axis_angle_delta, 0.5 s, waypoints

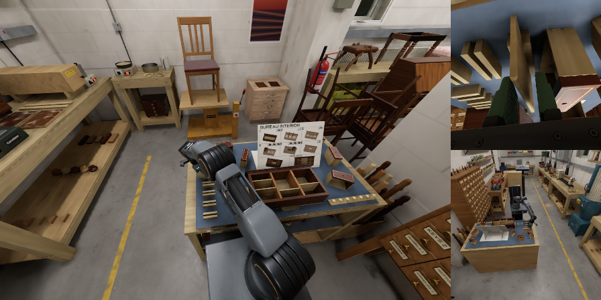R 589 162 852, -3 -39 -92, 100 -6 0, 26. Base. Head -11 45. Camera 20 151 1562, 70 -14 -70, -19 -98 0

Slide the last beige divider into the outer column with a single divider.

position: 0.0 0.0 0.0; rotation: 0.03 -0.02 1.00 0.3; gripper: 0.0
base: 0.0 0.0 0.0
